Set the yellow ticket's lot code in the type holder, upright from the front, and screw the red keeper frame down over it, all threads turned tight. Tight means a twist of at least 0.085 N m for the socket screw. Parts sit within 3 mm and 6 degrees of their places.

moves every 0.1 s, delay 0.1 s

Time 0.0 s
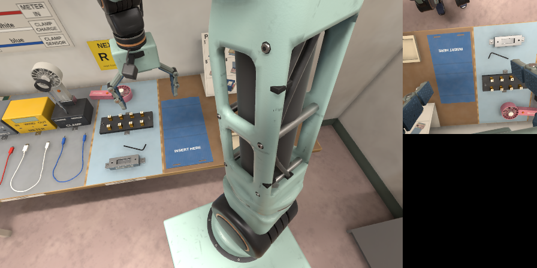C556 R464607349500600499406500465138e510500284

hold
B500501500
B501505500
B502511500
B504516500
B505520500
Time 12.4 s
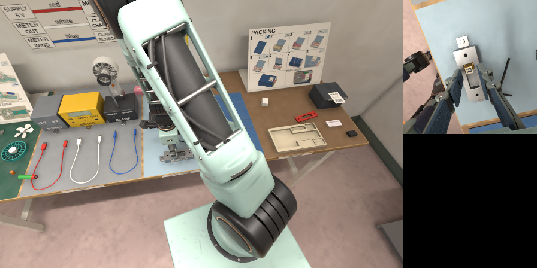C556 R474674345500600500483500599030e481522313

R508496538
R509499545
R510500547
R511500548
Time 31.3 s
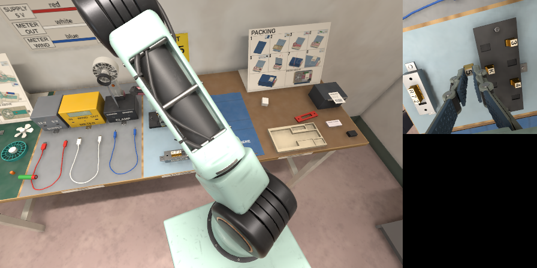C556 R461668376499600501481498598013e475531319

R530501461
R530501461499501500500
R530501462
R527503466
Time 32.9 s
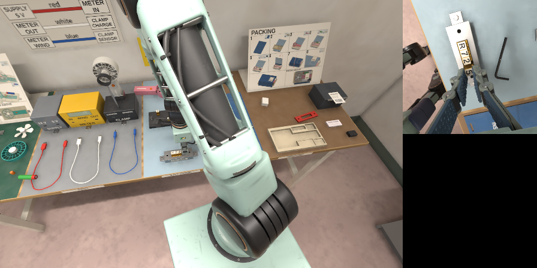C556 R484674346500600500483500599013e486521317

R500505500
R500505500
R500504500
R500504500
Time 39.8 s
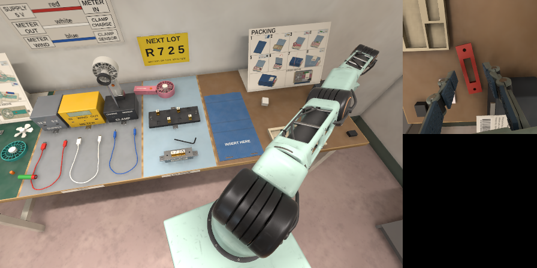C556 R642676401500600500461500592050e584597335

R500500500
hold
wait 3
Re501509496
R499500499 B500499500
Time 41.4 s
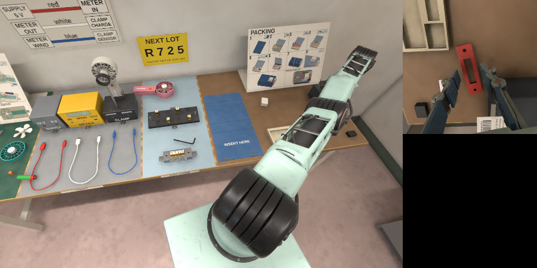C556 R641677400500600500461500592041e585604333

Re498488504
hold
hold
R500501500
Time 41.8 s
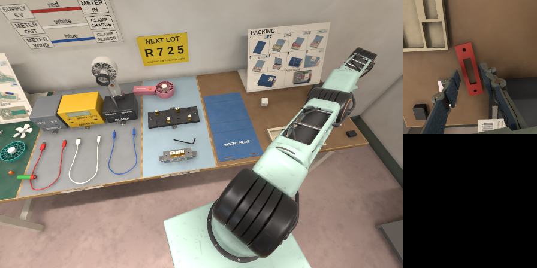C556 R642678401500600500462500593041e583598335

hold
hold
R498504499e495484507
R495509498500501500500
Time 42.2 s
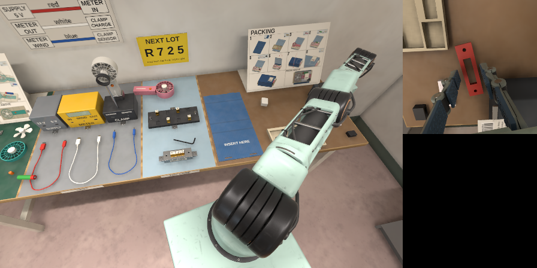C556 R642679401500600500462500593041e583598335

R495508498
R497508498
R499508499
R499508500
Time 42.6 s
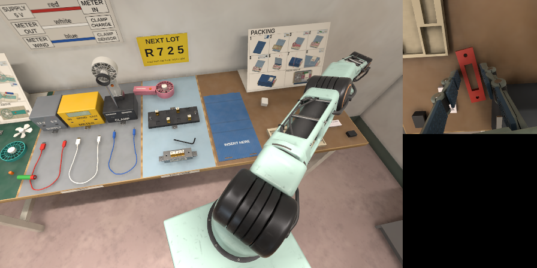C556 R640682399500600500463500593041e580590339

hold
hold
R501501500501500500460
hold
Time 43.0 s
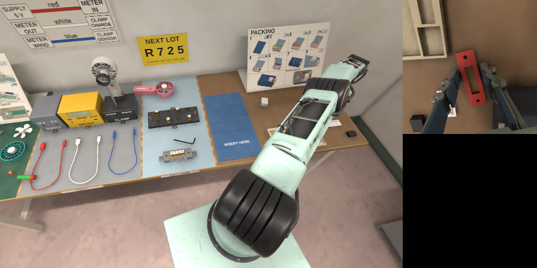C556 R640684399500600500463500593041e580591339

R500501501500500500500
hold
R500501500
hold
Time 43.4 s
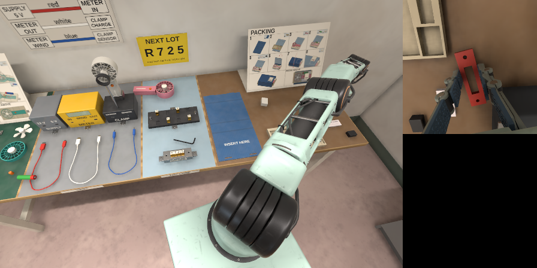C556 R640684400500600500463500593031e580591339

hold
hold
R500486500
R499471499
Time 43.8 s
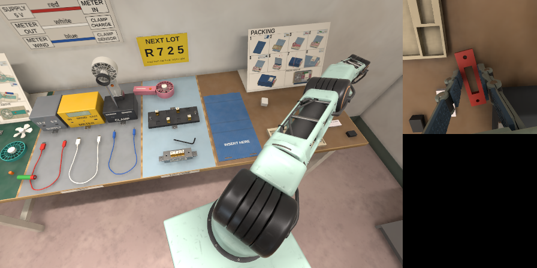C556 R640684399500600500463500593031e580591339

R493461498
R485464495
R471472492499501500500
R460483487499502500500
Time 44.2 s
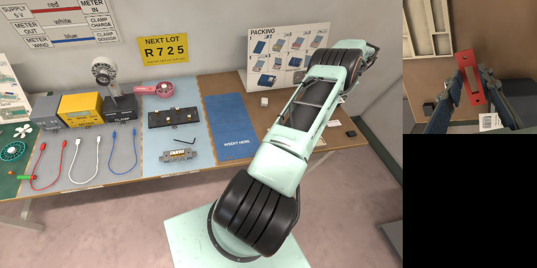C556 R635669398500600501464499593031e576573341

R454488485499502500500
R452489483499502501500
R451489483
R450489483499502501500
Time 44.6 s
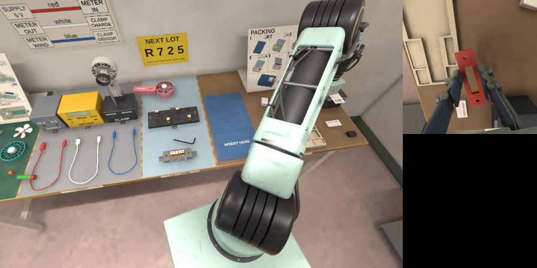C556 R615663391501600501466499594031e561549341

R450489484
R451490484499501501500
R451491484499502501500
R451491484499502501500
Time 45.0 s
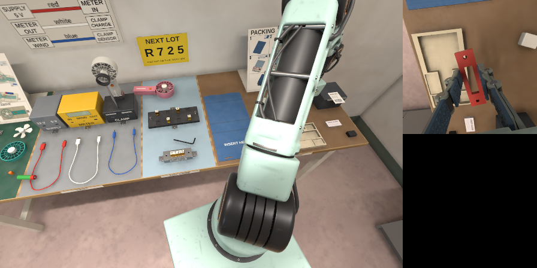C556 R593659384501600501468499595031e547533336

R450492484499502501500
R450494484
R451496484499501501500
R450497484499502501500
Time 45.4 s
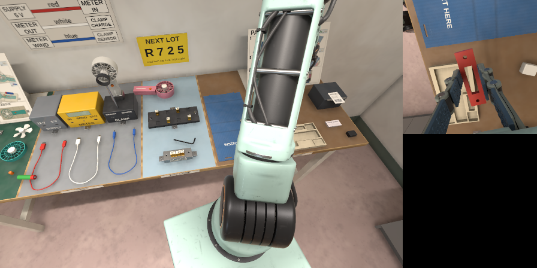C556 R571655377500600501471499596031e534523330

R450498484499502500500
R449499484500502500500
R450501484500502501500
R450503484
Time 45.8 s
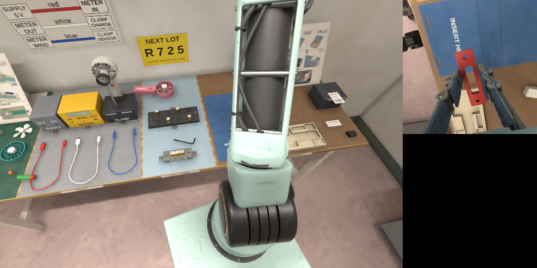C556 R549655370501600501474499597031e522516323

R451504484499501501500
R449505484499502500500
R450507484500502500500
R450508484500502501500
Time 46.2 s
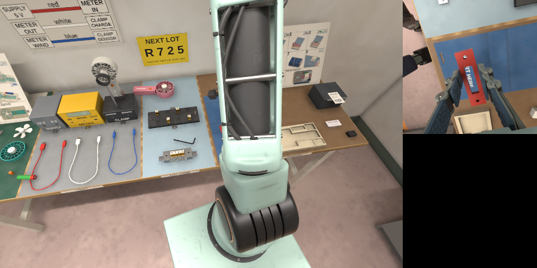C556 R527657362501600500476500597031e511513318

R451509484
R451510484500501501500
R451511484500502501500
R451511484
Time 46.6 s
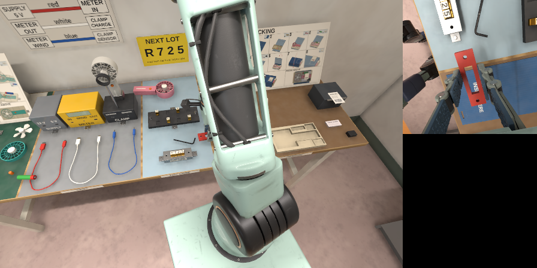C556 R509661356500600501478500598031e501513314

R452510484500502500500
R451510484
R451510485500501501500
R455511486500501501500
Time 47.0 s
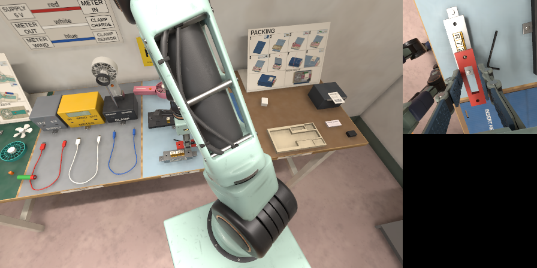C556 R485666348501600500481500598031e488516310

R468513490
R484516495500501501500
R495512498
R499504500
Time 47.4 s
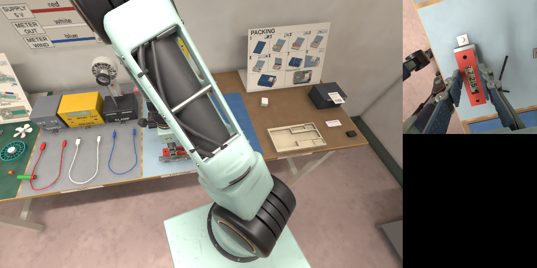C556 R473672344500600500483500599031e479521309

hold
hold
hold
R500501500
R500503500499500499500
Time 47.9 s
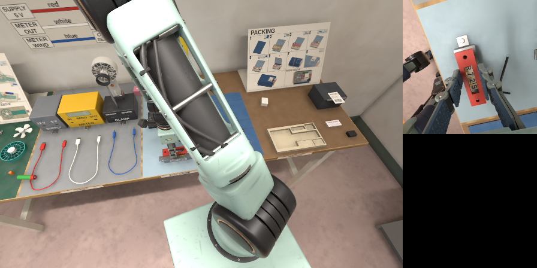C556 R473673344500600500483499599031e479521310

R500504500
R500504500500500500500
R500504500
R500505499
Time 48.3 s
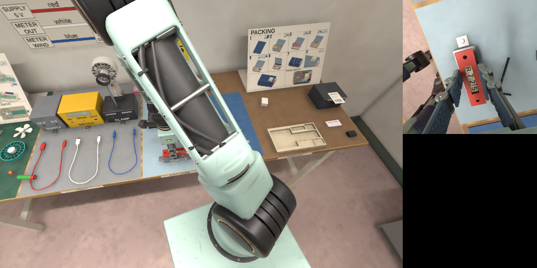C556 R473674344500600500483500599031e478523311

R500505500
R501504501
R501503501
R500503500
